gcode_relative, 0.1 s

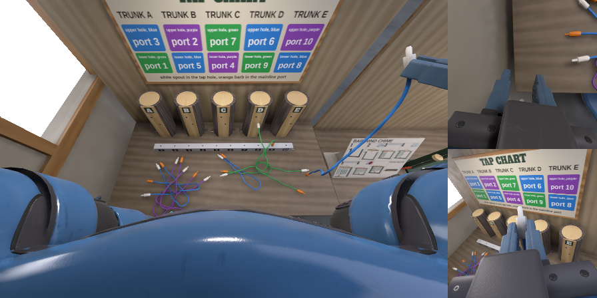R 357 -356 1565, 83 50 -25, 51 -86 -4, 14. L 205 549 1092, 50 22 -84, -19 -92 -35, 35. Base. Head 0 62. Camera 95 0 1738, 47 0 -88, 0 -100 0

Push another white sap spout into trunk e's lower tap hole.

T1 G91 G1 X-0.2 Y0.1 Z16.9 A-0.3 B0.0 C0.2 S0.0
